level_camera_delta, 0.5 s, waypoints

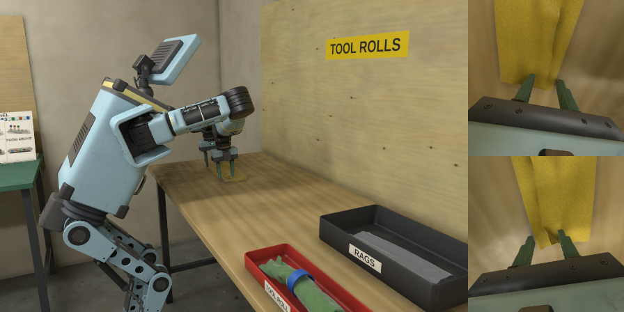R -47 476 1594, 5 100 4, 94 -7 34, 47. L -120 478 1806, 5 100 1, -94 5 -33, 44. Base. Camera 501, -1 24 97, 100 2 0

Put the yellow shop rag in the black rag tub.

R501509500 L501508500 B500500500
